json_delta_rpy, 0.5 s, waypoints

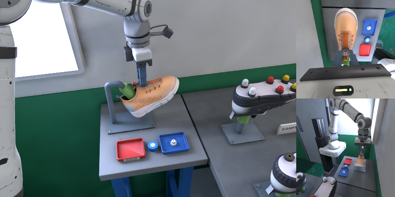R 511 -252 191, 1 -1 -100, -97 -24 0, 24. Camera -88 -284 592, 78 2 -63, -1 -100 -5

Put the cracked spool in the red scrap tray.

{"arm": {"position": {"x": 0.1, "y": 0.2, "z": -0.2}, "grip": 0.07}}
